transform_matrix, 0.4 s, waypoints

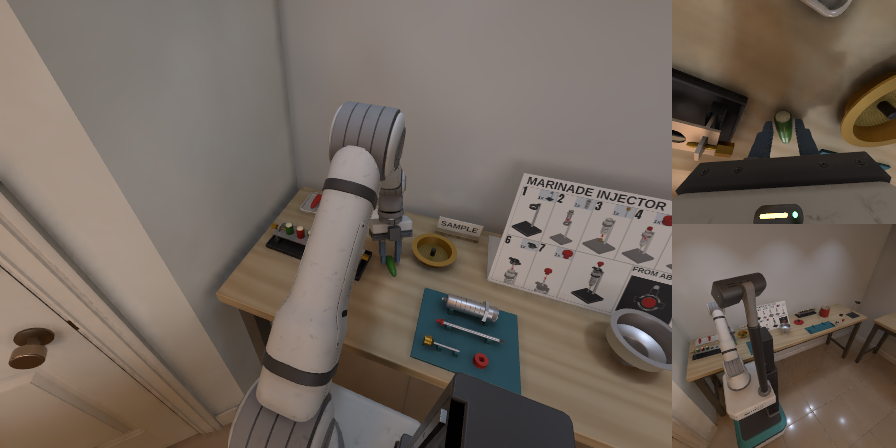R 32 -512 24, -19 31 -93, -85 -52 0, 31. Base. Head -67 43. Camera -45 74 693, 28 -67 -68, -92 -39 0
matrix: 0.484 -0.854 -0.190 0.032 -0.797 -0.520 0.306 -0.512 -0.360 0.003 -0.933 0.024; gripper: 0.031
base: 0.000 0.000 0.000
head: -1.174 0.751

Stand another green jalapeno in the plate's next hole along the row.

matrix: 0.386 -0.855 -0.348 0.034 -0.640 -0.519 0.566 -0.514 -0.664 0.004 -0.747 0.023
